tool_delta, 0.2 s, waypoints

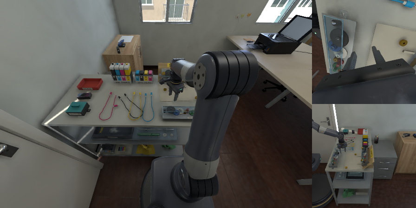R 115 506 493, 0 100 -1, -48 1 87, 49. Base. Head 0 50. Camera 594, 0 77 64, 100 0 0

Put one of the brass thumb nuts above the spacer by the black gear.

R494527502499500483500 B500500500
